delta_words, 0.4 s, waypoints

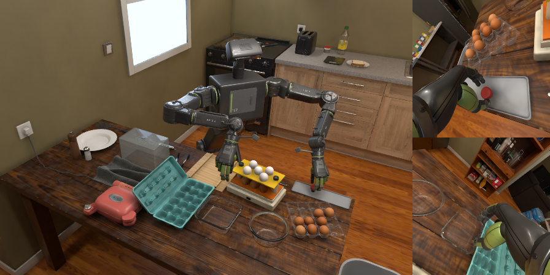R 103 896 1163, 0 100 0, -42 0 -91, 42, tips 15 18 125, 24 75 126, 7 75 126, -10 41 66, -22 40 59. L 570 1093 1332, 0 100 0, -9 0 100, 41, tips 15 -19 124, 24 -75 125, 6 -75 125, -10 -40 66, -21 -39 60. Base. Camera 1910, 0 52 86, 100 -1 0

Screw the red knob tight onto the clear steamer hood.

R tipaway 0t500500500i500500500r500500499l500500500 L left 1 down 17 away 1 open 1t500501500i500500500r500500499l499500499 B500500500
